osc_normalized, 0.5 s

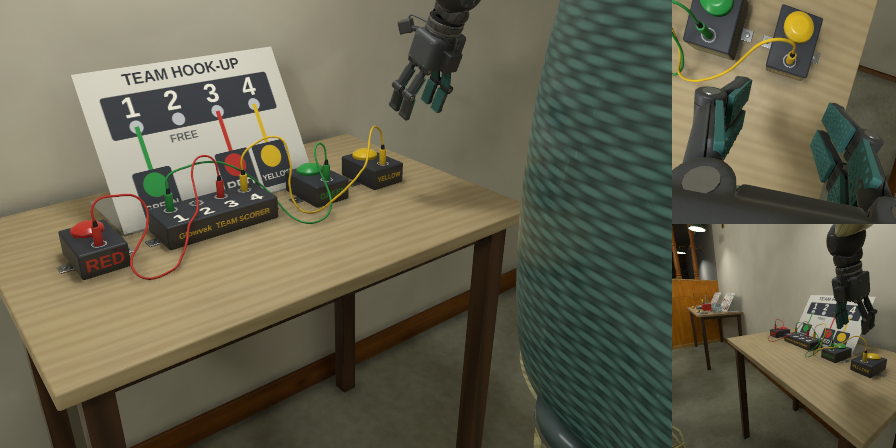R 655 -208 195, 37 0 -93, 0 -100 0, 70. Camera -206 616 513, 73 -53 -43, -60 -80 -1

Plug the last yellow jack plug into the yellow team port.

done
